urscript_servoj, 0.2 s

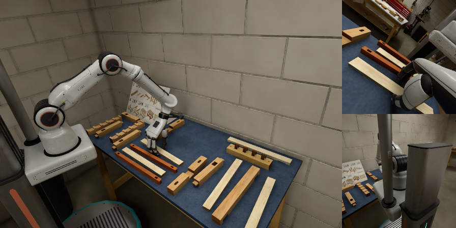R joints 4 56 85 -35 89 144, 533 -91 23, 0 0 -100, -98 -18 0, 34, tips 22 39 177, 34 94 178, 9 94 178, -14 57 94, -30 55 84. Torso joints 588. Base. Camera 96 -1011 804, 45 76 -47, 83 -55 -10
servoj([0.0777, 0.9840, 1.4867, -0.6172, 1.5557, 2.5170])
rq_move(192)
set_thumb([0.022, 0.039, 0.177])
set_index([0.034, 0.094, 0.178])
set_middle([0.009, 0.094, 0.178])
set_ring([-0.014, 0.057, 0.094])
set_little([-0.030, 0.055, 0.084])
set_torso([0.588])
set_base([0.000, 0.000, 0.0000])

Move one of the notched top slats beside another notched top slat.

servoj([0.0784, 0.9838, 1.4862, -0.6178, 1.5557, 2.5162])
rq_move(223)
set_thumb([0.022, 0.044, 0.175])
set_index([0.033, 0.093, 0.177])
set_middle([0.009, 0.094, 0.177])
set_ring([-0.014, 0.057, 0.093])
set_little([-0.029, 0.055, 0.085])
